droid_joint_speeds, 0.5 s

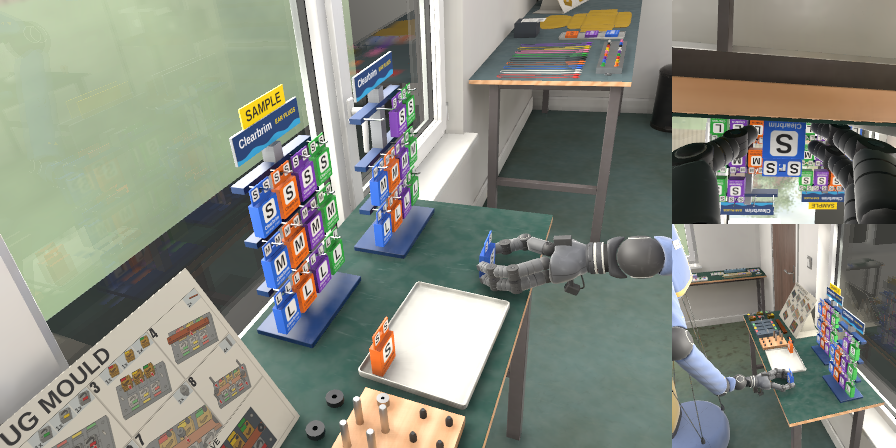R joints 30 56 -103 91 61 -11 -28, 674 -386 32, 96 21 -20, -21 98 1, 68, tips 0 -46 177, 15 45 178, -15 44 178. Torso joints 914. Base. Camera 324 494 692, 57 -65 -50, -80 -59 -13

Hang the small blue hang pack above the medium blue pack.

[0.00, 0.00, 0.00, 0.00, 0.00, 0.00, 0.00, 0.66, 0.000, 0.017, 0.000, 0.000, -0.018, 0.000, 0.000, -0.020, 0.000, 0.000, 0.000, 0.000, 0.000]
